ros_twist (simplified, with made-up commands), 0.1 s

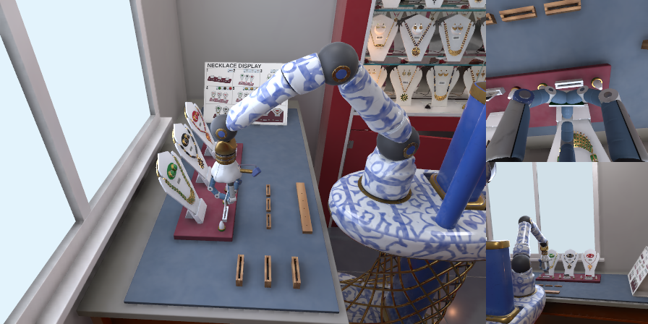R 554 56 956, -1 0 -100, 60 80 0, 1, tips 0 -7 132, 6 2 132, -9 6 133. Base. Camera 458 824 1602, 5 -83 -55, -100 -6 -1

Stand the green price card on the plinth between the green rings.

twist: {linear: {x: 0.019, y: 0.002, z: 0.007}, angular: {x: 0.00, y: 0.01, z: 0.46}}
gripper: {position: 0.000}
thumb: {thumb_x: 0.000, thumb_y: 0.000, thumb_z: 0.000}
index: {index_x: 0.000, index_y: 0.000, index_z: 0.000}
middle: {middle_x: 0.000, middle_y: 0.000, middle_z: 0.000}
cmd_vel: {linear: {x: 0.000, y: 0.000}, angular: {z: 0.00}}
